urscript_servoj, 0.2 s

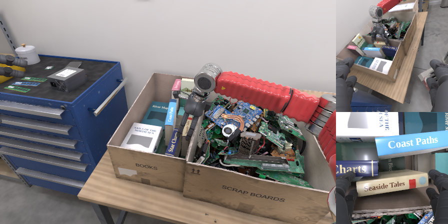R joints 50 66 -49 101 -111 77 -105, 542 -411 209, 30 6 -95, 67 -72 17, 126, tips 19 -72 147, 18 72 146, -18 72 147, -18 -73 147. L joints 74 28 -36 84 -70 94 -154, 530 63 502, -15 -81 -57, -88 38 -30, 126, tips 18 74 147, 18 -74 147, -18 -74 147, -18 74 147. Torso joints 450. Camera 103 -46 688, 68 -42 -60, -53 -85 0
servoj([0.8797, 1.1464, -0.8578, 1.7612, -1.9423, 1.3434, -1.8393]) # right
rq_move(0) # right
set_thumb([0.019, -0.072, 0.147]) # right
set_index([0.018, 0.072, 0.146]) # right
set_middle([-0.018, 0.072, 0.147]) # right
set_ring([-0.018, -0.073, 0.147]) # right
servoj([1.2931, 0.4889, -0.6339, 1.4741, -1.2226, 1.6442, -2.6933]) # left
rq_move(0) # left
set_thumb([0.018, 0.074, 0.147]) # left
set_index([0.018, -0.074, 0.147]) # left
set_middle([-0.018, -0.074, 0.147]) # left
set_ring([-0.018, 0.074, 0.147]) # left
set_torso([0.450])

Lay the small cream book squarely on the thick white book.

servoj([0.9021, 1.1245, -0.8553, 1.6726, -1.9343, 1.3403, -1.9105]) # right
rq_move(1) # right
set_index([0.018, 0.072, 0.147]) # right
set_ring([-0.018, -0.069, 0.148]) # right
servoj([1.2934, 0.4884, -0.6341, 1.4731, -1.2224, 1.6446, -2.6937]) # left
